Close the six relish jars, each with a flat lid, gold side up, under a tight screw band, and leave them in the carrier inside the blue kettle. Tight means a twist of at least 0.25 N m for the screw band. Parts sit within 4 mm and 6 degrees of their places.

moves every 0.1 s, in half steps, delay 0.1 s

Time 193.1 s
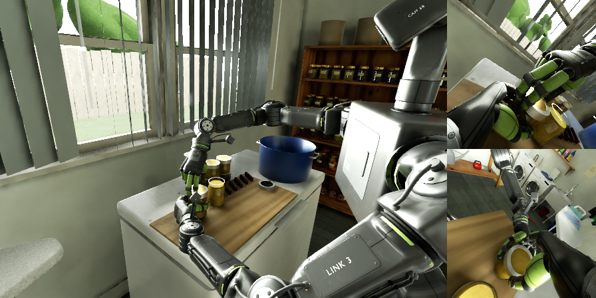C520 R483605434501600500455500411065t515507625i524587626m506588625r490542556l478542551e557542490 L482617433544521587590500455060t515491624i521416625m504415625r487415622l472419609e529596321

R503500500500570500500t502529496i499485499m500485498
R503500500500564500500t502530496i499484499m500484498r500501500
R504500498501562498500i498483499e502490501
R504500498501564498500
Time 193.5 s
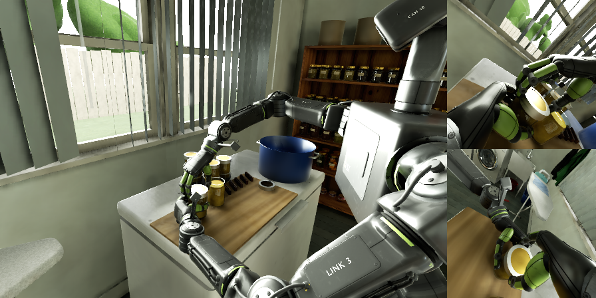C520 R483605434500600500417500444065t516508624i524587626m506588625r490543556l478542551e560536492 L482617433544521587589500455060t515491624i521416625m504415625r487415622l472419609e529597321

R503500500501568498500i498484499
R503500500503574500500
R503502500503586500500
R503502500501598498500
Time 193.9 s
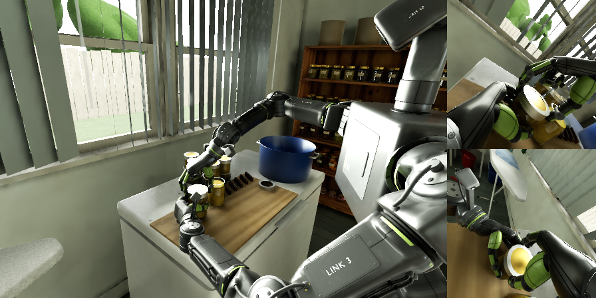C520 R482605434500600500400500494065t516508625i524587626m506588625r490543556l478542551e556538489 L482617433544521587589500455060t515491624i521416625m504415625r487415622l472419609e529597321

R503502500501596498500
R503502500501586498500e444508444
R503500500501570498500
R504500498501554496500 Li498520497r501505500l501501500
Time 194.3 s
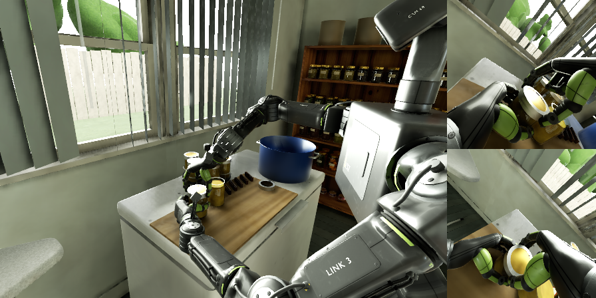C520 R482605434499600500418499558065t517507625i524587626m506587625r490543556l478542551e546540480 L482617433544521587589500455060t515491624i521416625m504415625r487415622l472419609e529597321

R504500498500546497500
R504500498501544498500t499530496
R504500498501544498500
R503500500500546497500e477508466
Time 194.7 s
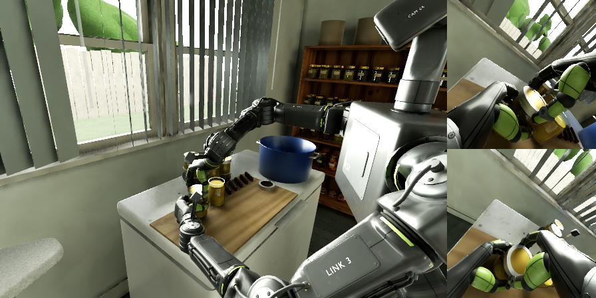C520 R482606434499600500444499583065t517507625i524587626m506587625r490543556l478542551e541543472 L482617433544521587589500455061t515491624i520416625m504415625r488415622l473419609e529597321

R503500500498546499500t500532495i498483499m500484497
R504500498500544500500t500533494m500483497
R504500498501544498500e480494466
R504500498500544497500e478478462
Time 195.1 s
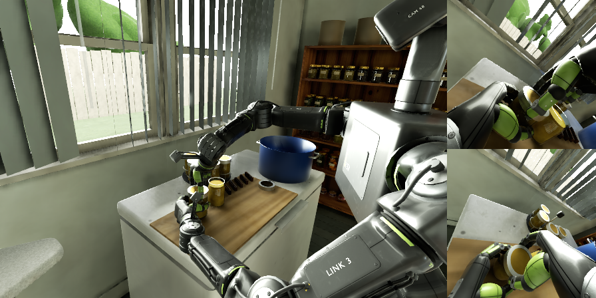C520 R482606434499600501475499597064t516507624i524586626m507587625r490543556l478542551e536543465 L482617433544521587589500455061t515491624i520416625m504415625r488415622l473419609e529597321

R503500500498544499500t500532495e480472466
R504500501498544499500t500531496i498484499m500484498e483474463
R504500501498546499500t500530496i498485499m500485498e484482464
R503500500500546500500t500529496i498486499m500486498
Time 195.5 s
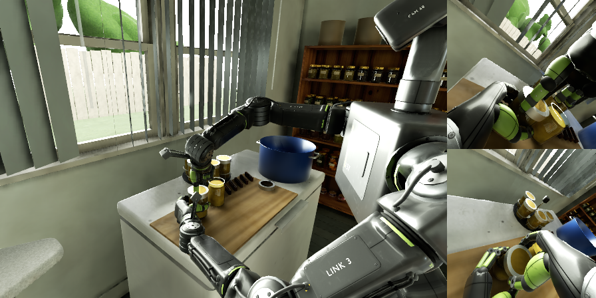C520 R482606434500600501504499600065t516507624i524586626m507587625r490543556l478542551e534539459 L482617433544521587589500455061t515491624i520416625m504416625r488415622l473419609e529597321

R504500498500544500500t503528497
R507500497498544499500t508527497i497488499
R503498500500490500500t513526497 L501498498500500500500
Rt516527497i496488499m497485498 L501498498i500519497l499502500
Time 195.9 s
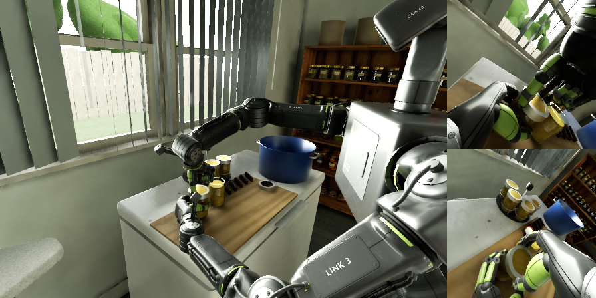C520 R482606434500600501535499594064t506507624i526585625m509588625r490543556l478542551e531540454 L483617433545521587589500454060t513491624i520417625m504416625r488414622l473418609e529597321

hold
hold
hold
R501496498500498500500t510531496i497486499m499485498 Lt501475497i500513499m500508499r500503500
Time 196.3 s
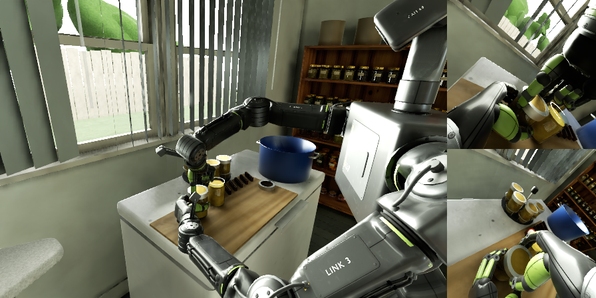C520 R482606434500600501523499597065t513506624i524586625m507587625r490543556l478542551e532539456 L483617433546521586588500453060t514491624i521416625m504415625r488415622l472418609e529597321

R501494498500494500500t510532496i497485499 L502496497t500494500i500503500m500502500r500501500l500501500
Rm499485497 L501496496t500502500i500498500m500498500r500498500l500498500
R502490501500498500500t509533495 Lt500504500i500497500m500496500r500496500
R502482501502502501500 L500496493t500509500i500494500m500493500r500493500l500494500
